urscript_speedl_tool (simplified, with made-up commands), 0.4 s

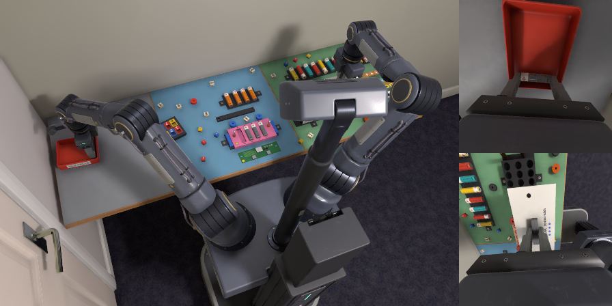R 430 1005 903, 0 100 0, 35 0 -94, 13. L -452 1169 717, 0 100 0, -25 0 97, 62. Base. Camera 1202, 3 86 51, 100 -4 0

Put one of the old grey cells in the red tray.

right: speedl(in_tool([0.000, 0.000, 0.000, 0.00, 0.00, 0.00]), a=5)
right: rq_move(254)
left: speedl(in_tool([-0.001, 0.000, 0.015, 0.01, 0.00, 0.00]), a=5)
left: rq_move(77)
set_base([0.000, 0.000, 0.000])
